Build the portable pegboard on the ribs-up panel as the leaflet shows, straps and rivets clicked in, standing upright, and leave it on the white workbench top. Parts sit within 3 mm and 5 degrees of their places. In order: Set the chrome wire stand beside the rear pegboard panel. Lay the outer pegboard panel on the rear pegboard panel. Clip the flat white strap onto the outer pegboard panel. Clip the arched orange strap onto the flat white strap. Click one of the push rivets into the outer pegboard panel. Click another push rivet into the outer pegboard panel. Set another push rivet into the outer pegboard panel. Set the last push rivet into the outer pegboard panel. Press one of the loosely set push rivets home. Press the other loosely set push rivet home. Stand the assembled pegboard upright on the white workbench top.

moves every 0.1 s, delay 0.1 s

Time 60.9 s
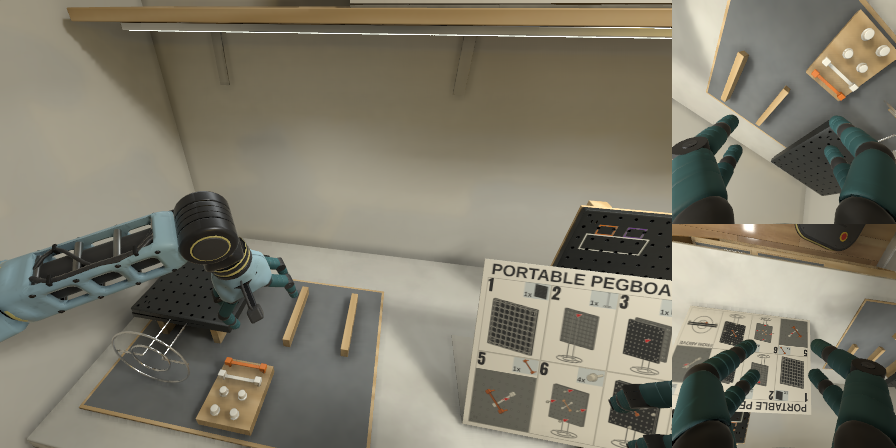C535 R582586287502594534400500505055t519464631i519535631m481536631r481464631e626544207 L469611349511593535409523466094t519555631i519445631m481444631r481555631e395570296 E521534

L474516472511541519500
L481532479508530514500
L488547487505519509500
L494558493
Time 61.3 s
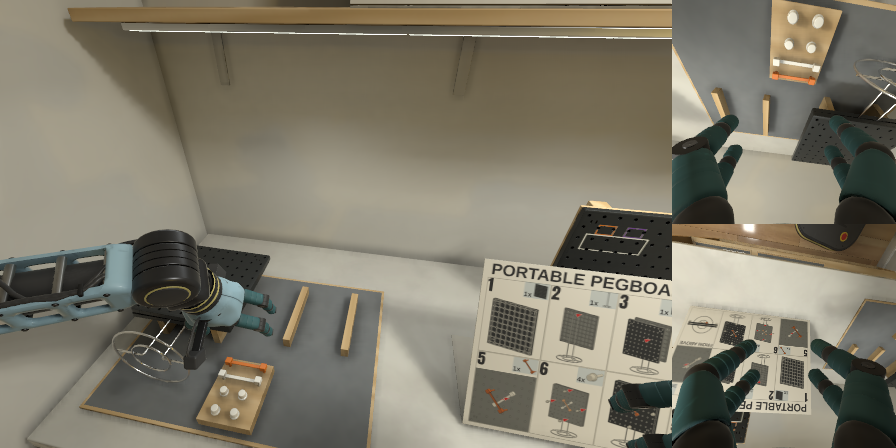C535 R582586287502594534400500505055t519464631i519535631m481536631r481464631e626544207 L461615341509590542401505512094t519555631i519445631m481444631r481555631e387558284 E521534

L497561496
L499553497
L499540497
L500525497
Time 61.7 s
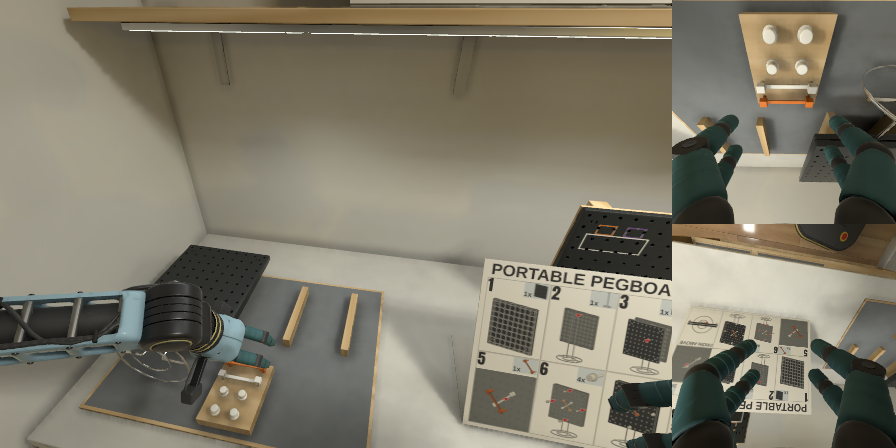C535 R583586287502594534400500505055t519464631i519535631m481536631r481464631e626544207 L459633340509590543402501520094t519555631i519445631m481444631r481555631e388561285 E521534

L500514498
hold
L500503499
hold
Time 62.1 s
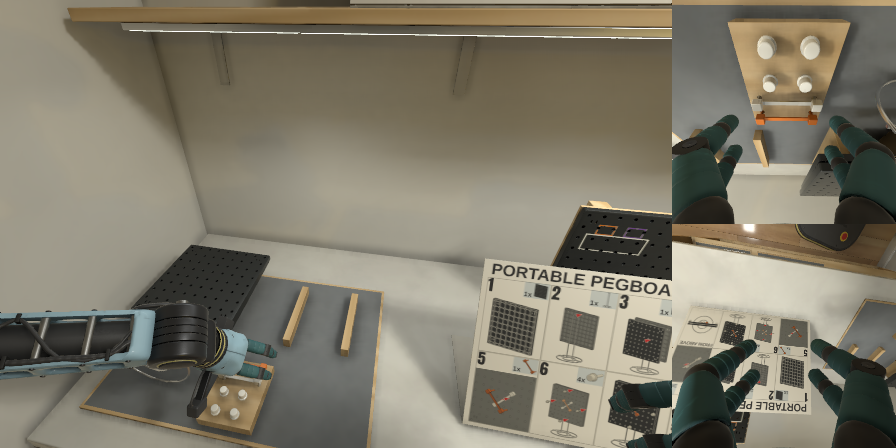C535 R582586287502594534400500505055t519464631i519535631m481536631r481464631e626544207 L459639339509590543402501520094t519555631i519445631m481444631r481555631e388564286 E521534

hold
hold
L499503500
L498507501500499501500
L498512501
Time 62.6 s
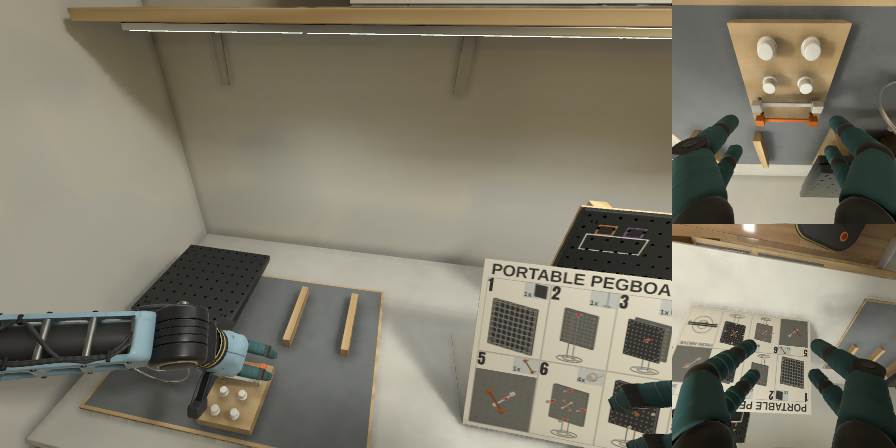C535 R582586287502594534400500505055t519464631i519535631m481536631r481464631e626544207 L459640339509590543402501520094t519555631i519445631m481444631r481555631e388564286 E521534

L498515501
L498514501
L499512500
hold
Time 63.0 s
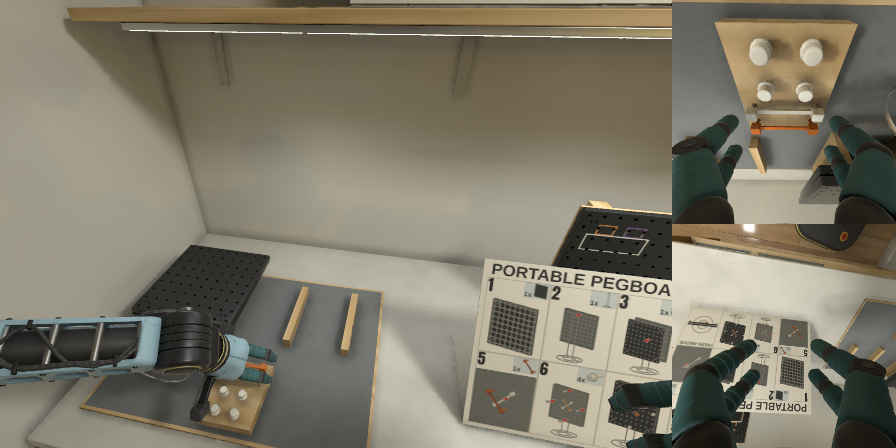C535 R582586287502594534400500505055t519464631i519535631m481536631r481464631e626544207 L458644340508590543402500519094t519555631i519445631m481444631r481555631e389566287 E521534

hold
L500501499
Lt500494500i500506500m500506500r500494500
Lt500498500i500503500m500503500r500497500
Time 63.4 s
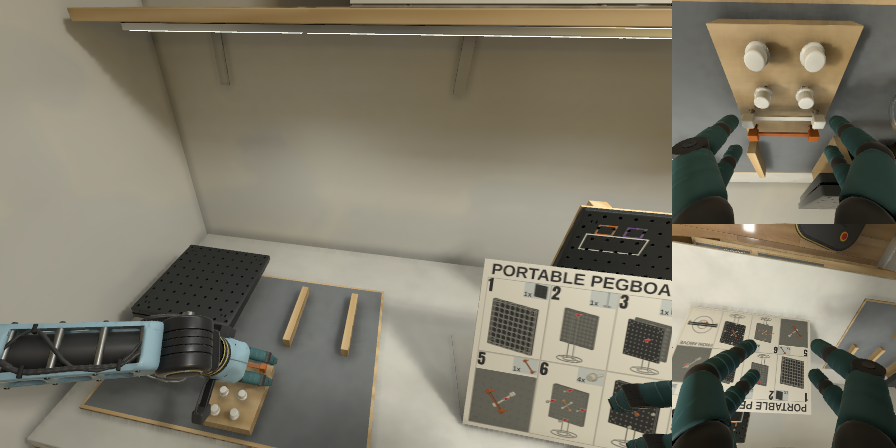C535 R582586287502594534400500505055t519464631i519535631m481536631r481464631e626544207 L458646340508590543402500519094t519555631i519445631m481444631r481555631e389567287 E521534

Lt500493501i500512501m500512501r500488501
Lt500495500i500505500m500505500r500495500
Li500504500m500504500r500496500
Lt500501500i500500499m500499500r500501500
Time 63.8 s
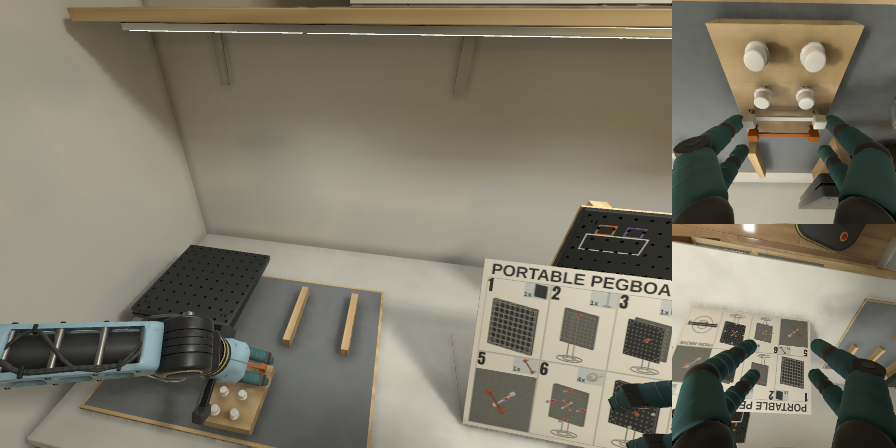C535 R582586287502594534400500505055t519464631i519535631m481536631r481464631e626544207 L458646340508590543402500519081t519549632i519452631m481453632r481546632e389567287 E521534

Lt500495500i500512500m500510500r500490500
Lt500487500i500523500m500520499r500480499
Lt500482499i500528498m500526497r500474497
hold
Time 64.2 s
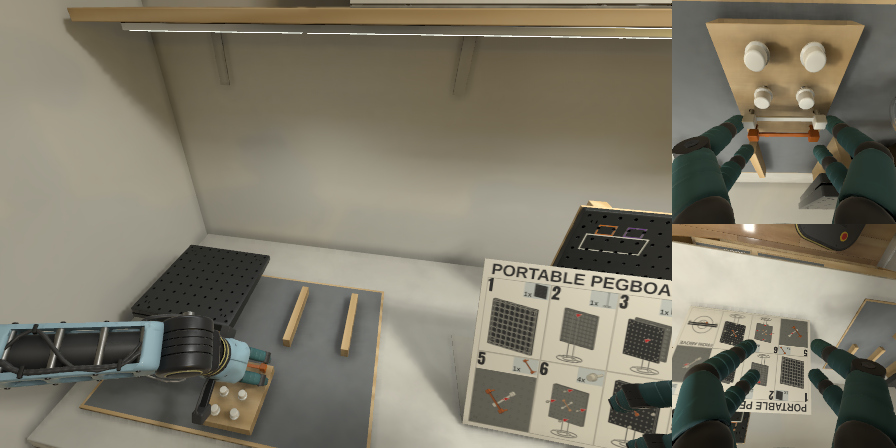C535 R582586287502594534400500505055t519464631i519535631m481536631r481464631e626544207 L458646340508590543402500519079t519548631i519453631m481461632r481538632e389567287 E521534

Lt500483499i500525498m500508498r500492498
Lt500487500i500519499m500496501r500504501
Lt500490501i500515500m500490502r500510502
Lt500492501i500513500m500488502r500512502
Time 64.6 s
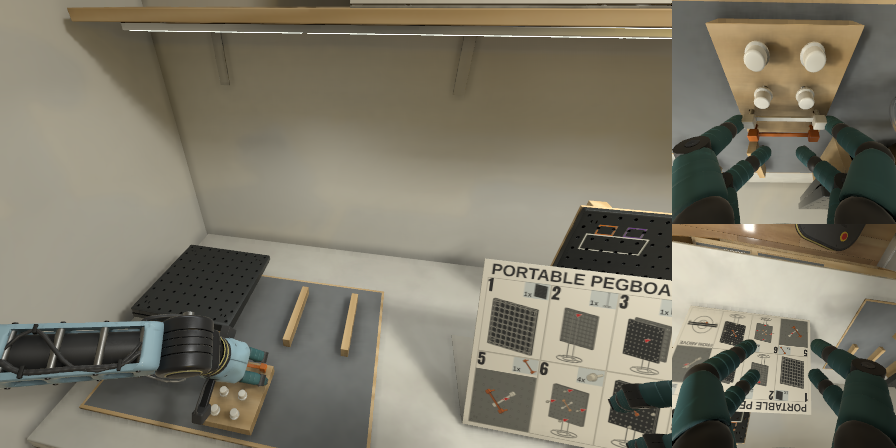C535 R582586287502594534400500505055t519464631i519535631m481536631r481464631e626544207 L458646340508590543402500519078t519547631i519453631m481477629r481522629e389567287 E521534

Lt500493500i500511500m500490501r500510501
Lt500494500i500509500m500492500r500508500
Li500508500m500494500r500506500
Lt500495500
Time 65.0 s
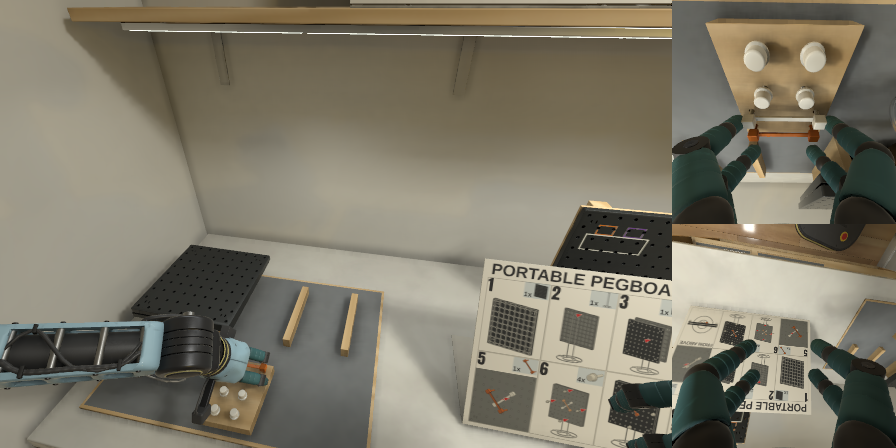C535 R582586287502594534400500505055t519464631i519535631m481536631r481464631e626544207 L458646340508590543402500519079t519548631i519452631m481465631r481534631e389567287 E521534

Li500507500m500497500r500503500
Lt500496500m500497500r500503500
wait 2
L500495500i500507501
L500490500
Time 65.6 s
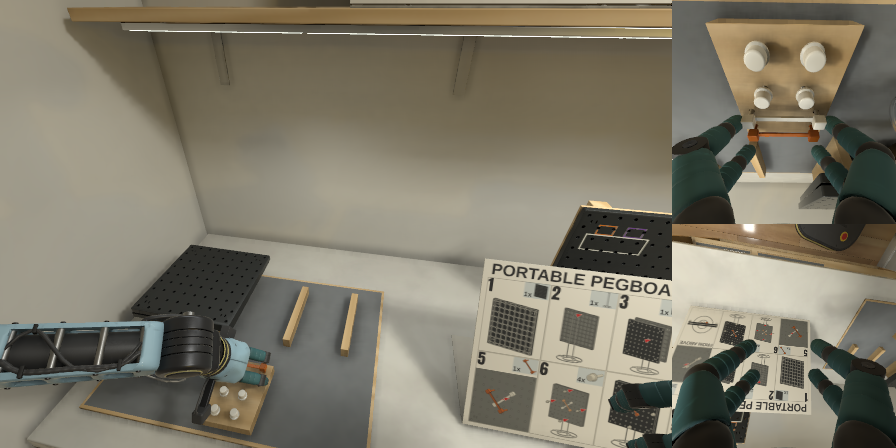C535 R582586287502594534400500505055t519464631i519535631m481536631r481464631e626544207 L458646340508590543402500519080t519548631i519452630m481460631r481540631e389567287 E521534

L500482499t500495501i500508501m500501500r500499500
L500475499i500510501m500502500r500498500
L499465502501499500500t500494500i500511500m500503500r500497500
L496456506501497500500t500491500i500515500m500507500r500494500
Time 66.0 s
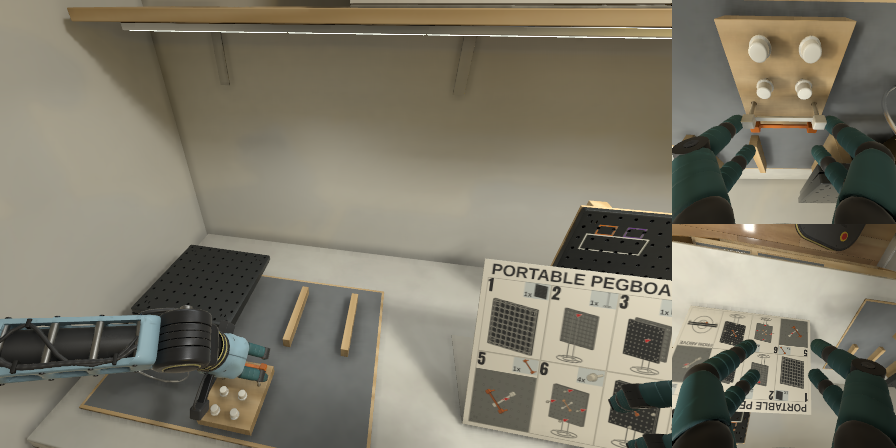C535 R582586287502594534400500505055t519464631i519535631m481536631r481464631e626544207 L458642340508590543402500519080t519548631i519452631m481460631r481539631e389565286 E521534

L490451516500493500500t500490500i500516500m500507500r500493500
L483449526500488500500t500492501i500513500m500503500r500497500
L478451535500485500500t500493500i500511500m500499500r500501500
L473455542500482500500t500494500i500509500m500496500r500504500
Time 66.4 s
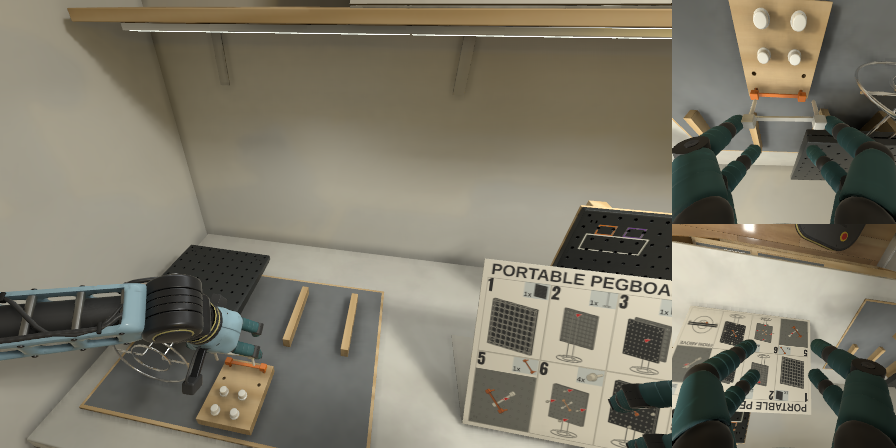C535 R582586287502594534400500505055t519464631i519535631m481536631r481464631e626544207 L456628344506590544401500513079t519547631i519452631m481466631r481533631e387560285 E521534

L470466547500480500500t500495500i500508500m500495500r500504500
L467478552500477500500r500504500
L465488555501476500500i500507501m500497500r500503500
L464496557501475500500t500496501m500497500r500503500e516526524
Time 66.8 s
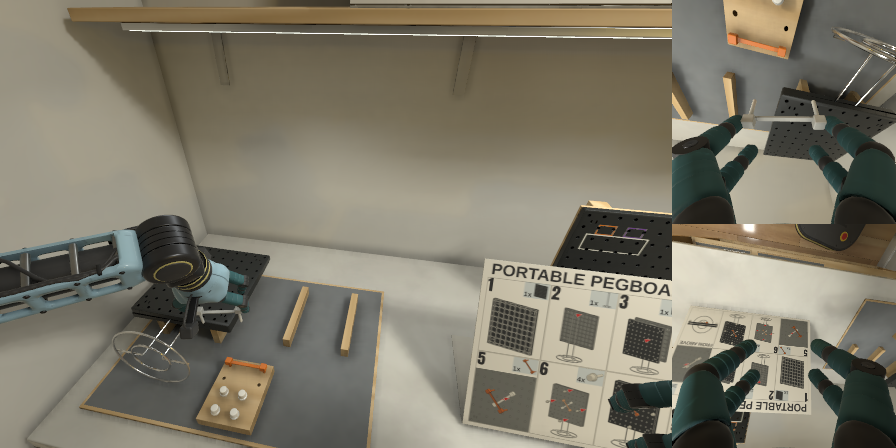C535 R582586287502594534400500505055t519464631i519535631m481536631r481464631e626544207 L447616358497590544400500493079t519548631i519452631m481462631r481537631e389562287 E521534

L463499558501474500500e520525527
L463501558501474501500i500507500
L465502556501475501500t500493500i500512500m500503500r500497500
L467503552501477501500t500489500i500517500m500509500r500491500
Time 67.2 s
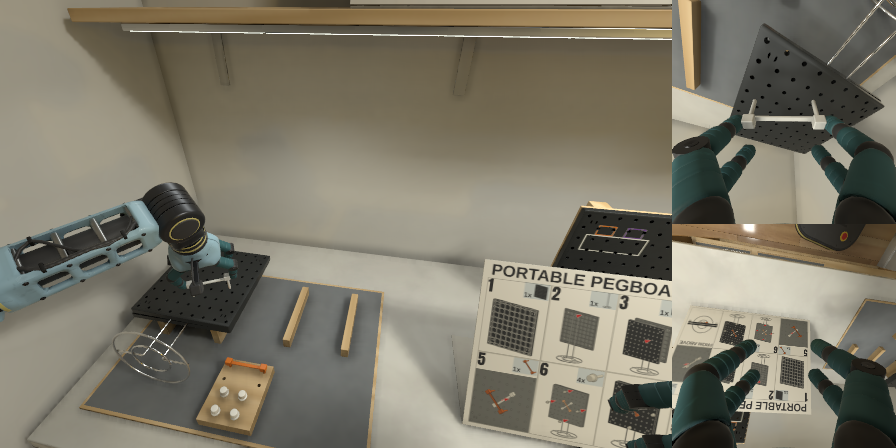C535 R582586287502594534400500505055t519464631i519535631m481536631r481464631e626544207 L436616376487590541406501467080t519548631i519452631m481460631r481540631e394570295 E521534

L474506540502482501500t500485500i500523499m500515499r500485499
L482508527502487501500t500488500i500520499m500510499r500490499
L490510514t500491500i500516500m500501500r500499500
L495510506t500493500i500513500m500494500r500506500
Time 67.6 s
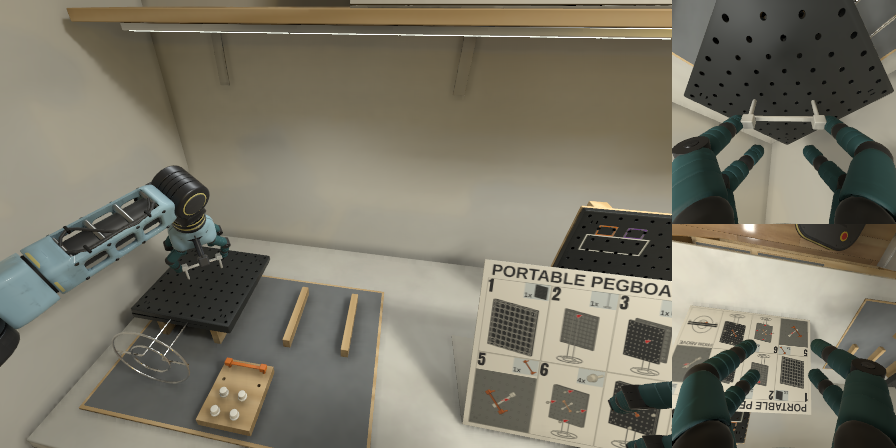C535 R582586287502594534400500505055t519464631i519535631m481536631r481464631e626544206 L427617390478590537414501448078t519547631i519452631m481471631r481528631e402575302 E521534

L498509502t500494500i500511500m500492500r500508500
L500508500t500494500i500509500m500493500r500507500
L500507500t500495500i500508500m500494500r500506500
L500506499
